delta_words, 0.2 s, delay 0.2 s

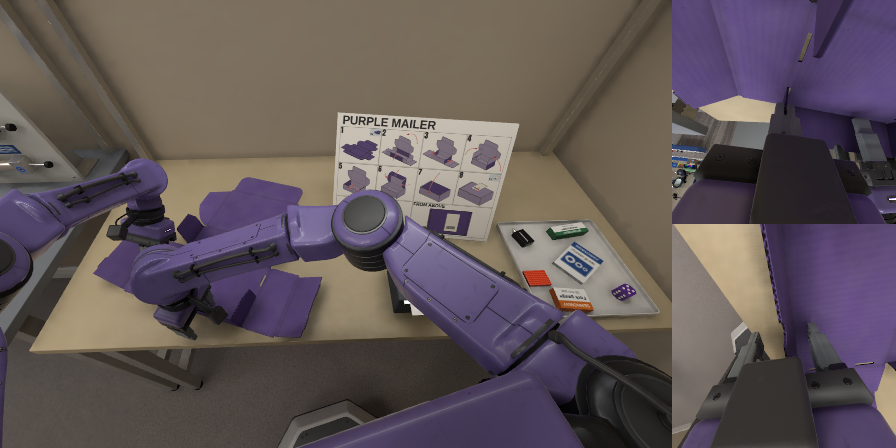R -297 614 223, -10 99 2, 25 0 97, 65. L -423 590 331, -12 87 -48, 97 0 -25, 2. Base. Head -16 52. Camera 644, 0 79 62, 100 0 0

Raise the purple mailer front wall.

R left 2 down 14 away 11 tipaway 0 close 10 L left 1 down 5 near 1 tipaway 0 open 15 B500500500 E501500
